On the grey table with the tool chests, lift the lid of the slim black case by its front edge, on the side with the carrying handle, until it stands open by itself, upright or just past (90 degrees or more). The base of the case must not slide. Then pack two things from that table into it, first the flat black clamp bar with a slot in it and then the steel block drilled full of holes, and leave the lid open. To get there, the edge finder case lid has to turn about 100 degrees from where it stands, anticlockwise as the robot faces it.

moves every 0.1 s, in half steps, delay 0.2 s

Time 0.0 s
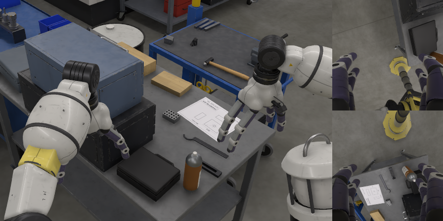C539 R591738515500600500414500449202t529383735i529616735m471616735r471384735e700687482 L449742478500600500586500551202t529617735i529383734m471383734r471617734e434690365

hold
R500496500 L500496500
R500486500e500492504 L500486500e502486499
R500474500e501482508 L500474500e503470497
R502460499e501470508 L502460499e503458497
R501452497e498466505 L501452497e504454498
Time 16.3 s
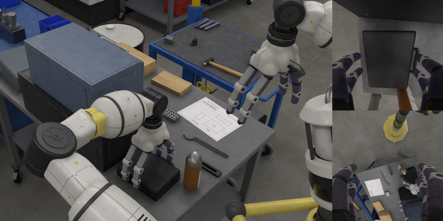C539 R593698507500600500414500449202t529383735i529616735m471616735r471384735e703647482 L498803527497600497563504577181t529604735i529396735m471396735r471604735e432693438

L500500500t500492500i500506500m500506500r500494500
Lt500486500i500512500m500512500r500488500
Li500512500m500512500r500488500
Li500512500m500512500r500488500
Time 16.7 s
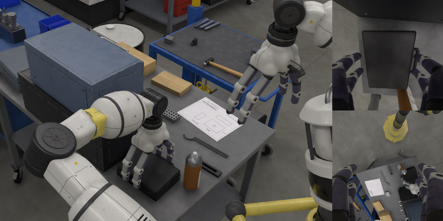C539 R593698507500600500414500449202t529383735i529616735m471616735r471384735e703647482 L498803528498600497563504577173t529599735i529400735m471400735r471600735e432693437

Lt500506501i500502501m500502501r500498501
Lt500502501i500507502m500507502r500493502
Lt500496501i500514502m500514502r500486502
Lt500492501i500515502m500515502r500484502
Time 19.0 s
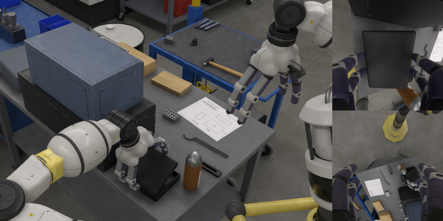C539 R593698507500600500414500449202t529383735i529616735m471616735r471384735e704647482 L494795523527590534557457570155t529592736i529411736m471412736r471592735e406711397

L481490476532500473500
L481492476532502473500
L481494476530502474500
L481496476530500474500
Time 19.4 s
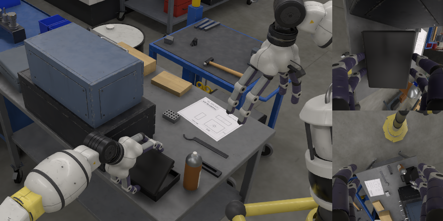C539 R593698507500600500414500449202t529383735i529616735m471616735r471384735e704647482 L491791519542574553547433558155t529592736i529411736m471411736r471592735e399728372

L481498476532500473500
L480500474532500473500
L479502476528500475500e517554418
L480504478528500475500
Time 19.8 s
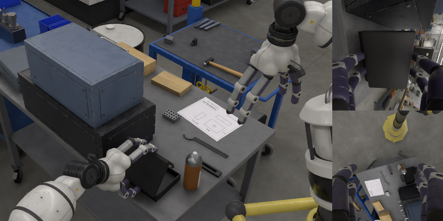C539 R593698507500600500414500449202t529383735i529616735m471616735r471384735e704647482 L488789515554552566534415540155t529592736i529411736m471411736r471592735e399742350

L482506479527500477500
L482508479525498478500
L486506482522498480500e523572457
L489508485521500482500e518554470
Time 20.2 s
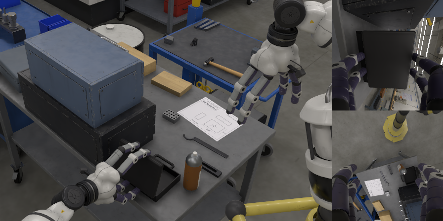C539 R593698507500600500414500449202t529383735i529616735m471616735r471384735e704647482 L484789511561529574519404522155t529592736i529411736m471411736r471592735e403753335

L490508487519500483500e512530482
L491504489517500484500e503502492
L493504488516500487500e496480506
L492504492512500488500e491472510
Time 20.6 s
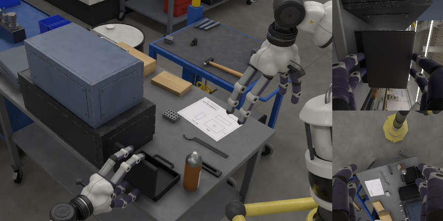C539 R593698507500600500414500449202t529383735i529616735m471616735r471384735e703647482 L482790508563510577506400507155t529592736i529411736m471411736r471592735e406764328

L496502495509500492500e493480514
L497500497508500492500e494486511
L497500497507500495500e496490511
L498500496505500496500e497492508
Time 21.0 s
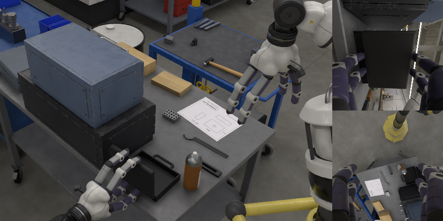C539 R593698507500600500414500449202t529383735i529616735m471616735r471384735e703647482 L480790506563498578499400498155t529592736i529411736m471411736r471592735e405759329

Lt500497501m500512501
L500500500t500498501i500506501m500506501r500493501
L500496500t500500499i500499500m500499500r500501500
L500494500t500502500i500497500m500497500r500502500e498492505
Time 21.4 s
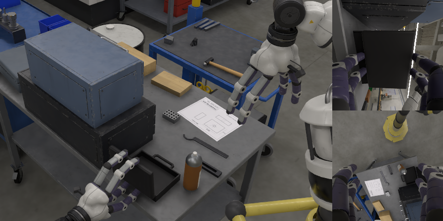C539 R593698507500600500414500449202t529383735i529616735m471616735r471384735e703647482 L480790505563495578497400496156t529592736i529411736m471411736r471592735e404757331

L500490500t500504500i500496500m500496500r500504500e497488503
L500490500t500512500i500488500m500488500r500512500e498490505
L502490499t500512499i500485499m500485499e498490501
Li500486498m500486498r500508499
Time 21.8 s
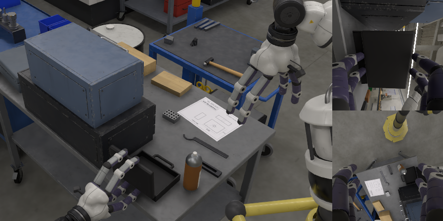C539 R593698507500600500414500449202t529383735i529616735m471616735r471384735e703647482 L480789505563495578496400496162t529595736i529407736m471407736r471594736e404755331

Lt500503499i500495499m500495499r500503499
Lt500500499i500501499m500500499
Li500503500
hold
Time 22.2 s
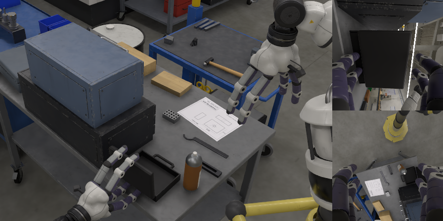C539 R593698507500600500414500449202t529383735i529616735m471616735r471384735e703647482 L480788505563494578496400495189t529606735i529391734m471393735r471605735e404754331

hold
L486498482e506496478
L471492463t500494500i500507500m500505500r500495500e513492455
L460472452495500504500t500488500i500513500m500512500r500488500e522492431
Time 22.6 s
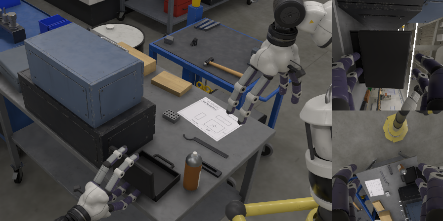C539 R593698507500600500414500449202t529383735i529616735m471616735r471384735e703647482 L480788505563494577496400495186t529606735i529394734m471395735r471605735e404754331

L455450452491500508500i500512500m500513500r500489500e530496419
L459430466486502513500t500493500i500512500m500512500r500489500e526488430
L467418484482502514500t500496500i500513500m500512500r500489500e514476463
L471410504480502515500t500496500i500513500m500513500r500489500e503470486
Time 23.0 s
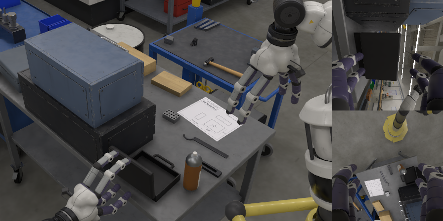C539 R593698507500600500414500449202t529383735i529616735m471616735r471384735e703647482 L471781495562500578500400501162t529594735i529406734m471407734r471594735e408753317

L482412519481502517500t500494500i500513500m500513500r500489500e489458516
L489412529481500517500t500492500i500513500m500513500r500488500e482452534
L498416540479500518500t500491500i500513500m500513500r500488500
L504412550478502519500t500491500i500513500m500513500r500488500
